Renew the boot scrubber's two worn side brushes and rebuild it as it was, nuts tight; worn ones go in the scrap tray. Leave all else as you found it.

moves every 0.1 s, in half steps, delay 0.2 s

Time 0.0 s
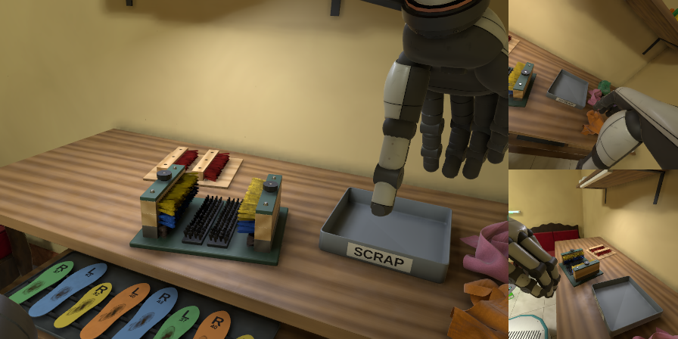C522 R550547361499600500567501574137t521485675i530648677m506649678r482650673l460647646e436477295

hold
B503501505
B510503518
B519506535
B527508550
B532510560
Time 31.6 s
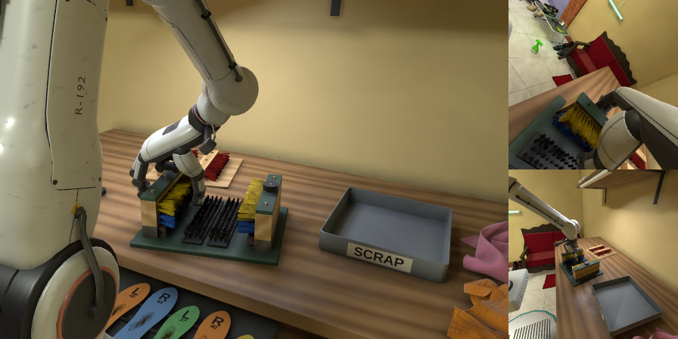C522 R461601451504597525401500516085t521513676i533619678m509620678r486557594l470555584e463480353

Rt500503500i500497500m500497500
Rt500506500i500495500m500495500
hold
Rt500505500i500495500m500495500
Rt500504500i500495500m500495500
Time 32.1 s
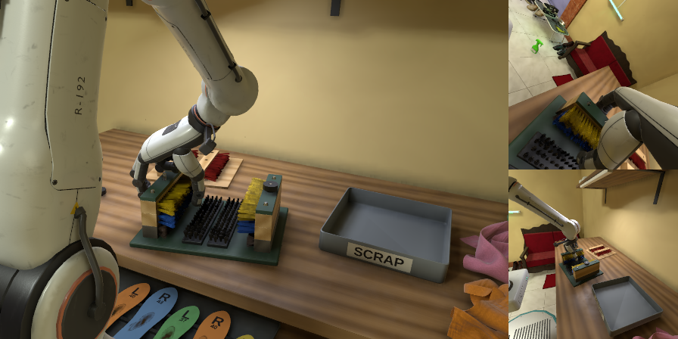C522 R461600451504597526401500516078t522517676i533615678m509616678r486557594l470555584e463480353

Rt500504500i500495500m500495500
Rt500504500i500495500m500495500
Rt500504500i500495500m500495500
Rt500504500i500501500m501500500
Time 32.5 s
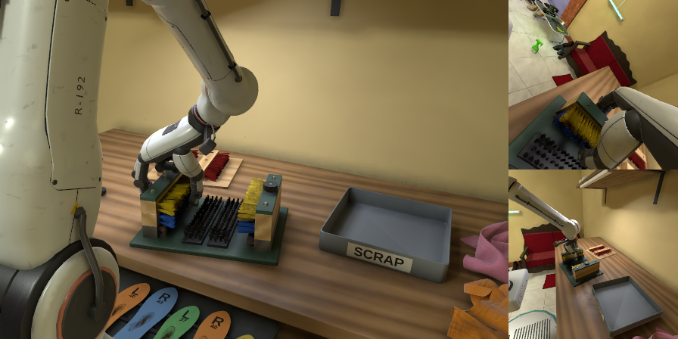C522 R461600451504597526401500516067t522522676i533610678m509610678r486557594l470555584e463480353

Ri500498500m500499500
Rt500513498i500494499m500494498r500501497l500501497
Rt501521496i499488498m500488497r500500496l501501496
R499496498t501523496i499487498m500487497r500500496
R499478498t502524496i499486498m500486497r500500496l501501496
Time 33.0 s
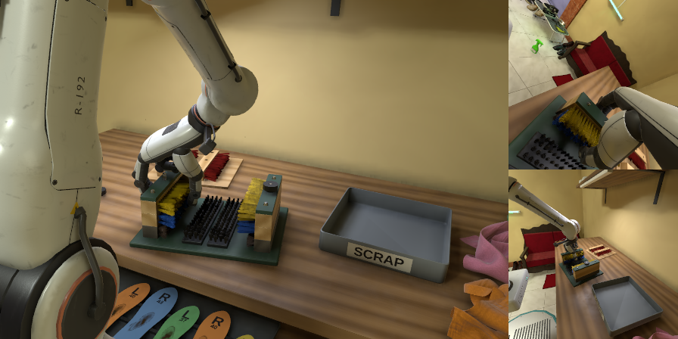C522 R461600451504597526401500516063t522525676i534609678m509609678r486558592l469556583e463480353

R499456498r500500496
R499438498m499487497r500501496l501501497
R501430498r500501496l500501497
R501428498
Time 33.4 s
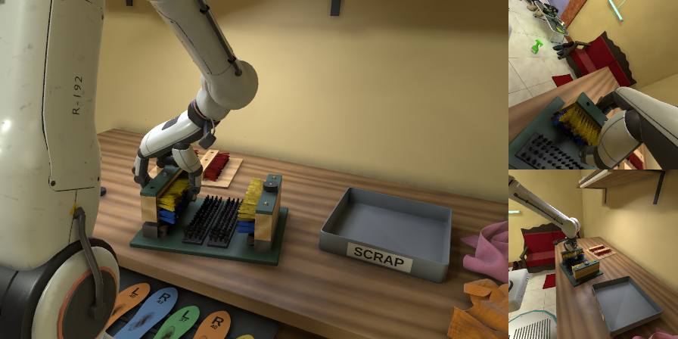C522 R461595451504597526401500516061t522525676i534607678m509608678r486557587l470557578e461479349

R498428499t501525495r500501496l500501497
R482436503
R461440511r499501497l500501497
R434464518
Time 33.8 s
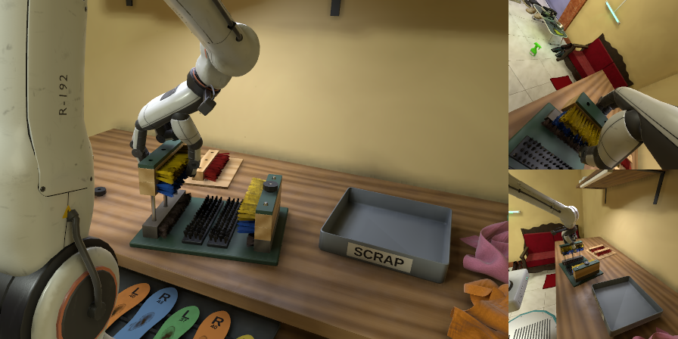C522 R460580451504596526401500516061t522525676i534607678m509607678r486559582l469558575e459477343

R413486524r499502498
R404498526
R404502526
R411520524
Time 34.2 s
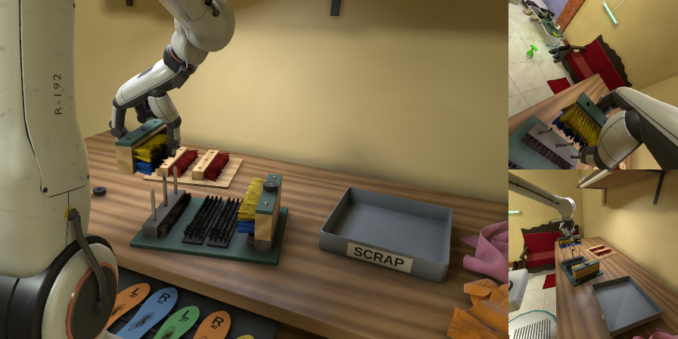C522 R445574456505597525401501517061t522525676i534607678m509607678r485560580l469559572e456477344

R423542521
R452570513503498503500
R480588503
R496598499
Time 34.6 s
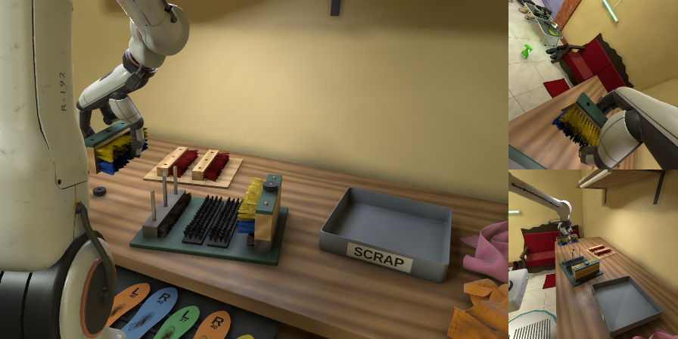C522 R426581462505597525401501516061t522525676i534607678m509608678r485560580l469559572e454479351

R501596498
R503580497
R503562495
R503544495
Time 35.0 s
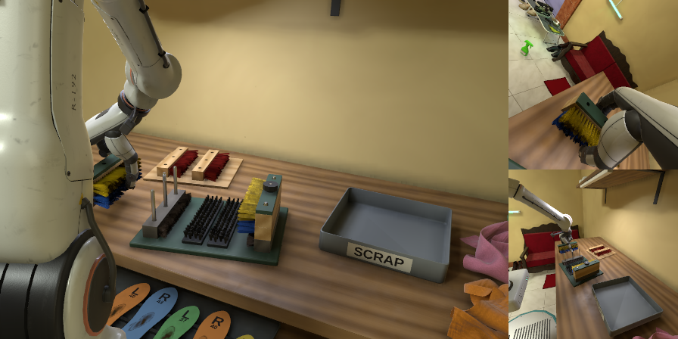C522 R425602462504597525401500516061t522525676i534607678m509607678r485560580l469559572e454482360

R503526497
R503510497
R501500498500500500500
hold
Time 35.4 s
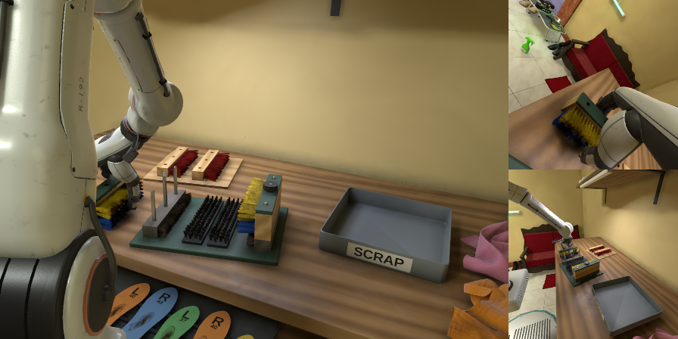C522 R425610462504597526401500516061t522525676i534607678m509607678r485560580l469559572e454483364

hold
Rt501519497i499490499m500491498
Rt500506499i500497499m500497499
Rt500499500i500501500m500501500
Rt500499500i500501500m500501500
Rt500498500i500502500m500502500
R501496498t500498500i500502500m500502500
R501478498t500494500i500506500m500505500r500499502l500499502
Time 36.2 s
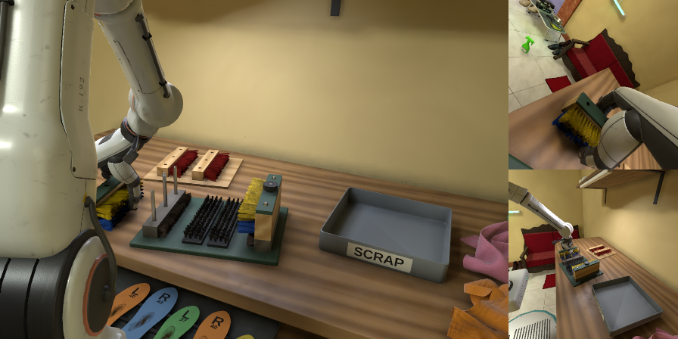C522 R425611462504597525401500516066t522523676i534610678m509610678r485560580l469559572e454483364

R501458498t500491500i500509500m500509500r501496504
R501438498r500498508l501497507
R503424497r500499506l501499504
R511412495r500500504l501498507
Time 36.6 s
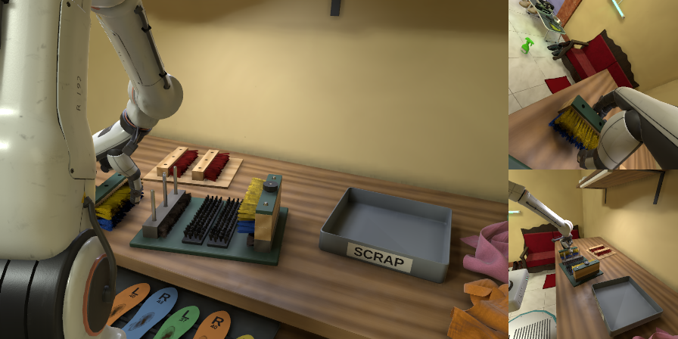C522 R425603462504597526401500516082t522515676i534618678m509618678r486557584l469558575e454482359

R523410492r500500503l501499506
R543418484r500500503
R562436477r500500503
R576456473r500500503
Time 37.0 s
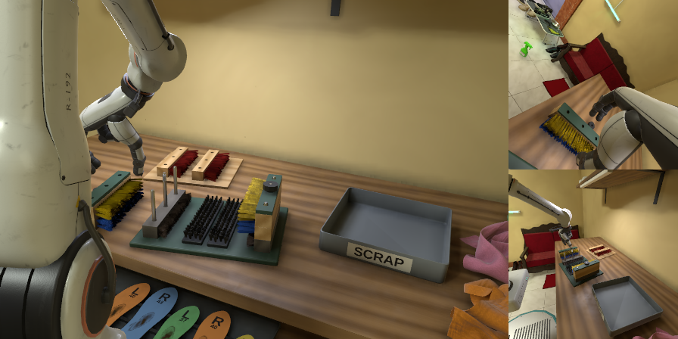C522 R430584460504596526401500516085t522513676i534619678m509619678r486557590l470555583e455478349

R588474472r500500503
R589490469498502499500
R581498471
R566500478
